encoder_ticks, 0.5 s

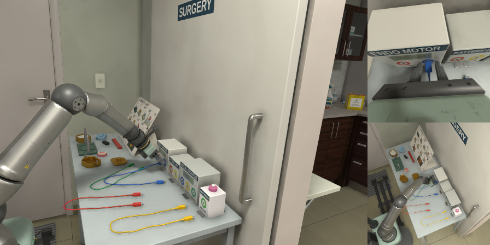R joints -16 36 19 92 -70 32 -95, 678 272 58, 68 -2 -73, -2 -100 0, 33. Torso joints 387. Camera 233 -764 549, 46 85 -25, 89 -46 5
1866,2460,2264,3094,1249,2416,962,33,387

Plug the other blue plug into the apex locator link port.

1865,2416,2265,3129,1269,2442,979,33,387
